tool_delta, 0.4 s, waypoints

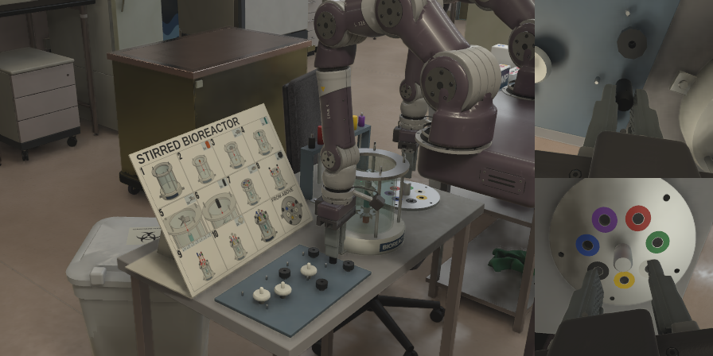R 382 702 1678, 0 100 0, 39 0 92, 45. L 151 739 1311, -1 100 0, 53 0 85, 16. Base. Camera 782, 0 40 92, 100 0 0

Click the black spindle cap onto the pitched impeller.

R500500500 L500500494500500500493 B500500500
